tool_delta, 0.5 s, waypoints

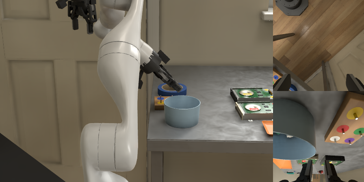R 123 523 1423, 69 71 14, -19 0 98, 20. L -197 361 1574, 0 100 0, -66 0 75, 85. Camera 633, 0 36 93, 100 1 0

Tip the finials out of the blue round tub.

R521492522500500500500
